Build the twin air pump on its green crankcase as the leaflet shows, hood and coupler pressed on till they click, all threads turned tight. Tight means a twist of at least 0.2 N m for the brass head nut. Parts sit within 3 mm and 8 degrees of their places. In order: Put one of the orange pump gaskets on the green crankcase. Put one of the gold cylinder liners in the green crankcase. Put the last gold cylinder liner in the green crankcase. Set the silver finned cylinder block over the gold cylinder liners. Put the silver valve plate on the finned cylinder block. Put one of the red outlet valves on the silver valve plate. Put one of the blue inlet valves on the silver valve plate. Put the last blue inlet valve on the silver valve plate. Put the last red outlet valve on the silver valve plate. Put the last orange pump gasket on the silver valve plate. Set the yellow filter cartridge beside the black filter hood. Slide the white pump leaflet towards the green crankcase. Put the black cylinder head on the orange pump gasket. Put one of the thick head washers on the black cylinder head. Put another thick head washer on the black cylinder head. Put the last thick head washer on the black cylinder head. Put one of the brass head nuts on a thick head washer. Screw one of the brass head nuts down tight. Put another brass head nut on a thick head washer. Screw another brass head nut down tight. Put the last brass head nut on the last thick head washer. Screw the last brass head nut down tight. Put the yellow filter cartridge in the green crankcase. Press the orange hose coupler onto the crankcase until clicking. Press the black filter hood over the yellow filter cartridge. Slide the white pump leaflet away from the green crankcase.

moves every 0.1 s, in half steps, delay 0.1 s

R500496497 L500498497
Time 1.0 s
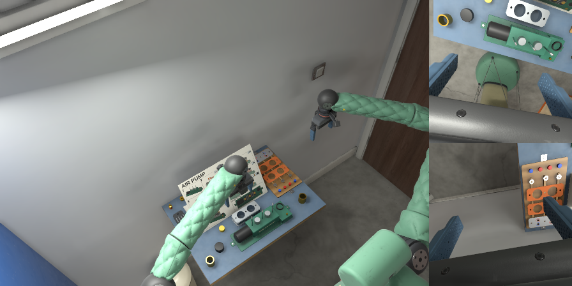C550 R599824526500600500419500442110e718788487 L498820443500600500581500558110e431785337

R500494497 L500496497
R500488497e488490506 L500490497e500498510
R498480496e488482506 L501482496e500490510
R499472494e490474507 L501474496e500480510
R501466496e490468507 L501468496e500474510
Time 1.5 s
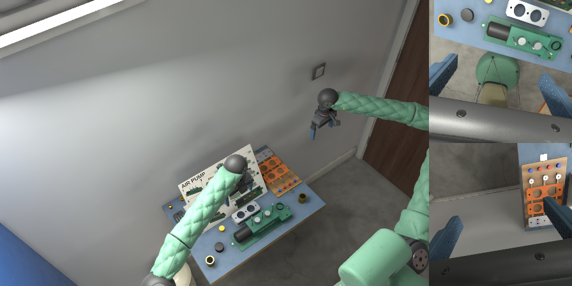C550 R599822526500600500419500442110e718786487 L498818443500600500581500558110e431783337

R500460497e488460506 L500460497e500468510
R500454497e488456506 L500454497e500464510
R498446496e488452506 L498446496e500458510
R501444496e488452506 L498444496e500458510
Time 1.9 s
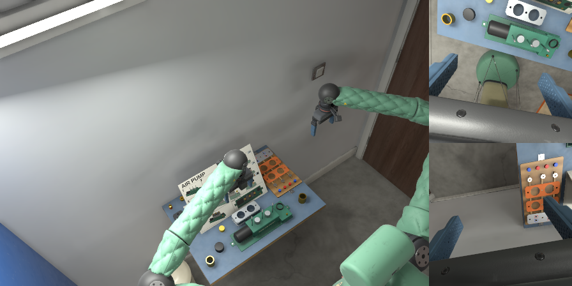C550 R599814526500600500419500442110e718779486 L498810443500600500581500558110e431776337

R500446497e488452506 L500448497e502458511
R500448497e488452506 L501450496e502458511
R500454497e488454506 L501454496e500462510
R500454497e488456506 L500454497e500462510
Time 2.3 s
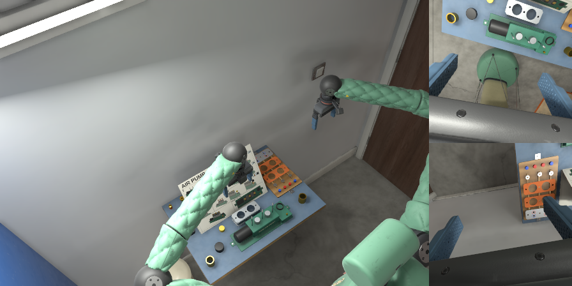C550 R599803526500600500419500442110e718769486 L498800443500600500581500558110e431766337

R498456496e488458506 L500458497e500464510
R499458494e488458506 L500460497e500466510
R499458494e488458506 L500460497e500466510
R501458496e488460509 L499458494e500466510
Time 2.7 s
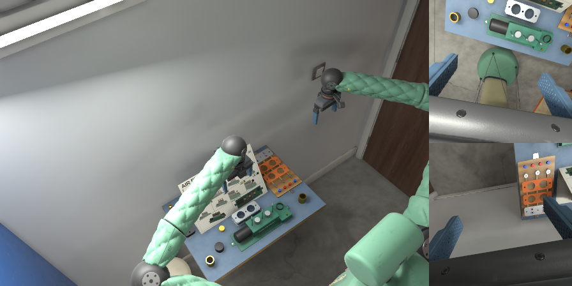C550 R599795526500600500419500442110e718760486 L498791443500600500581500558110e431757337

R500456497e487458508 L499456494e500464510
R500454497e487456508 L500456497e500464510
R498454496e487456508 L500456497e500464513
R501452496e488454506 L500454497e499462512
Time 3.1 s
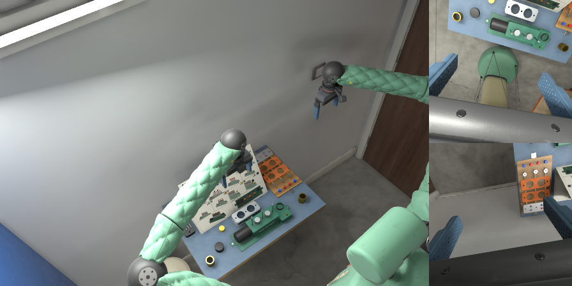C550 R599785526500600500419500442110e718750486 L498781443500600500581500558110e431746337

R501454496e488452506 L501454496e500462510
R501456496e488456506 L501456496e500464510
R498456496e487458508 L499456494e500464510
R498454496e486456509 L498456496e500464510
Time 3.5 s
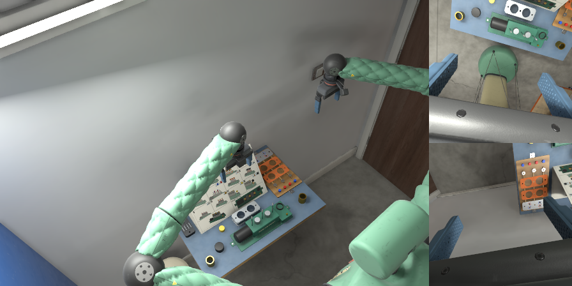C550 R600777526500600500419500442110e718742486 L498773443500600500581500558110e431739337

R498450496e487452508 L500452497e502460511
R501452496e487454508 L500454497e500462513
R501452496e487454508 L501454496e500462513
R501454496e487454508 L499454494e500462510
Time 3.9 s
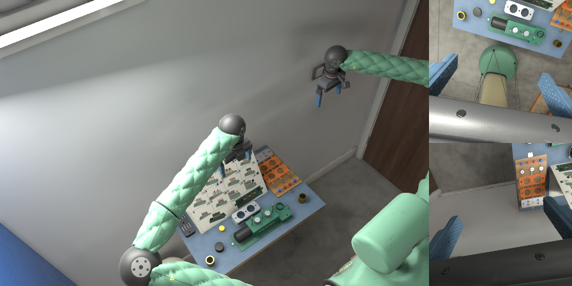C550 R599768526500600500419500442110e718734486 L498764443500600500581500558110e431730337

R498452496e485452506 L501452496e500460510
R498456496e487454508 L498456496e502464511
R498456496e487456508 L500458497e500464513
R501456496e487456508 L498456496e500464513
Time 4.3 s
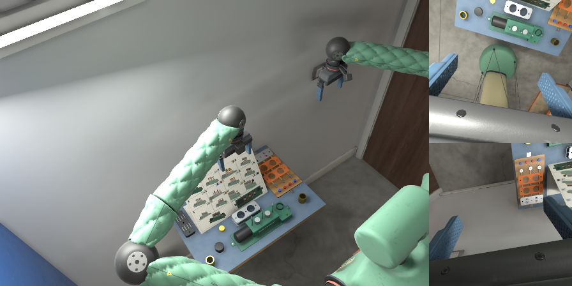C550 R599759526500600500419500442110e718724486 L498755443500600500581500558110e431721337

R501452496e487454508 L501452496e500462513
R501450496e487452508 L501452496e502460511
R499454494e485454506 L501456496e502462511
R499458494e484458508 L499460494e500468510
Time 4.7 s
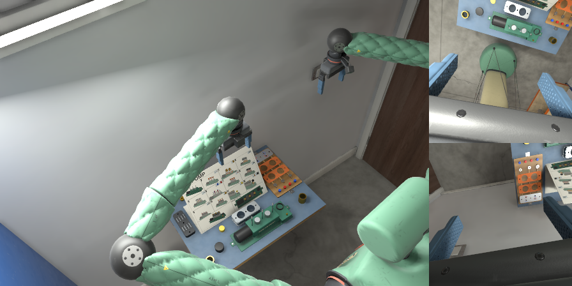C550 R599750526500600500419500442110e718715486 L498746443500600500581500558110e431712337

R498458496e486460509 L498460496e499468512
R498462496e486458509 L498462496e499466512
R500468497e487460508 L500468497e499468512
R501476496e487470508 L501478496e499480512
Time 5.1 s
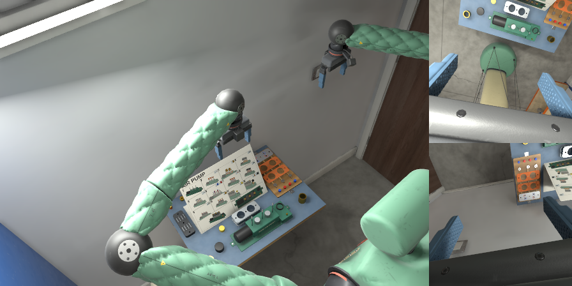C550 R599742526500600500419500442110e718707486 L497738443500600500581500558110e431703337

R501482496e487482508 L501484496e500490513
hold
hold
hold
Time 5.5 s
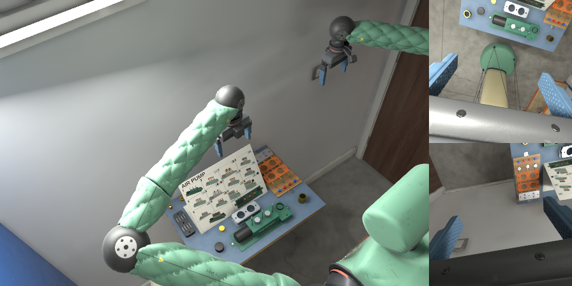C550 R600739526500600500419500442110e719703486 L498735443500600500581500558110e431700337

B501500500
B505501499
B510502498
B515503497
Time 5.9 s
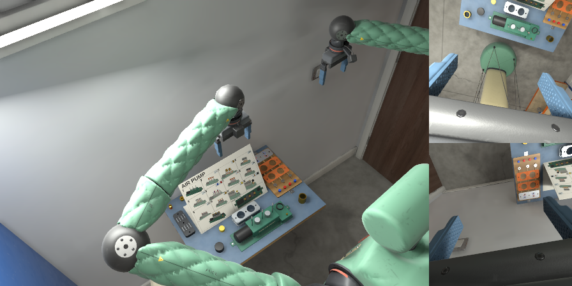C550 R599738527500600500418500442110e718703487 L497735443500600500581500558110e430700338

B519504496
B523505495
B527505495
B530506494
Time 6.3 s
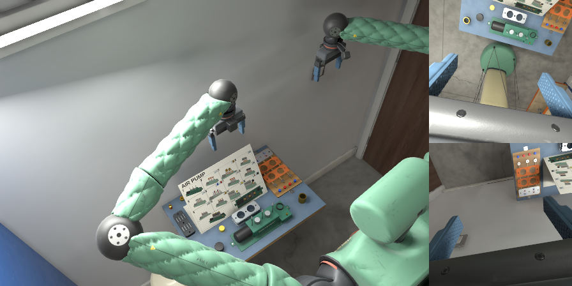C550 R595739534500600500418500443110e714703491 L492735451500600500582500557110e425700345

B531506494
B532506494
B533506494
B532506494
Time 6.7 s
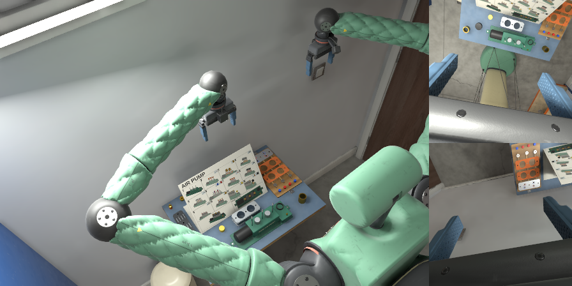C550 R589739543500600500417500445110e708703498 L484735463500600500583500556110e416700357

B530506494
B527505494
B525505495
B521504496
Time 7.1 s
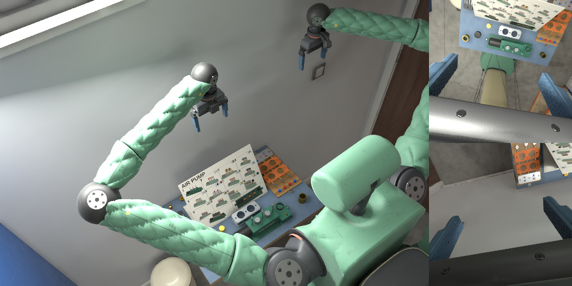C550 R583739552500600500416500446110e701703505 L477735474500600499584500554110e407700370

B518504497
B512503498
B507501499
hold
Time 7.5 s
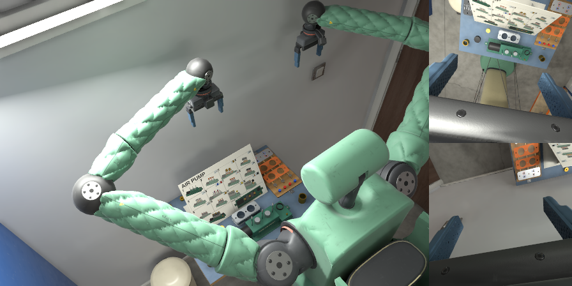C550 R580739557500600500415500447110e698703510 L474735479500600499584500553110e401700377

hold
hold
hold
hold
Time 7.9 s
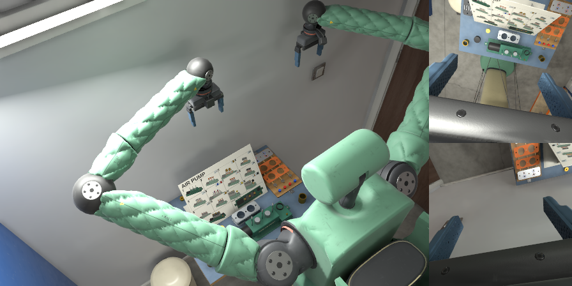C550 R581738557500600500415500447110e697703510 L474735479500600500585500553110e401700378

hold
hold
hold
hold
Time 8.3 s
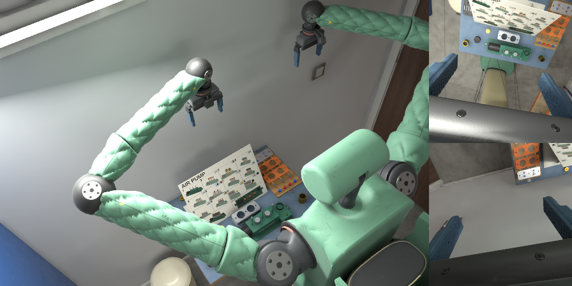C550 R580739557500600500415500447110e697703511 L473735480500600500584500554110e401700378

L502496494
R499498494500500500492
R492516490500512500500
R483538482500526500478
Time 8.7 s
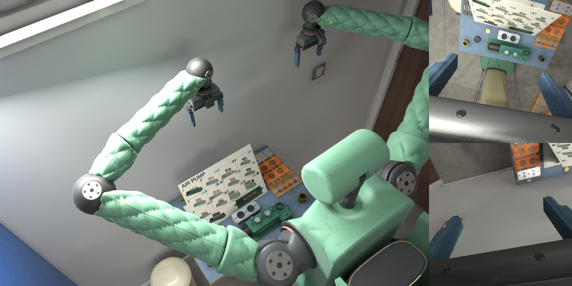C550 R580739557500600500415500447110e697703510 L474735479500600500585500553110e401700378

R475562473500542500500
R471578468500552500487e477502516
R467590463500558500500e473502518
R466592460500562500490e471522529
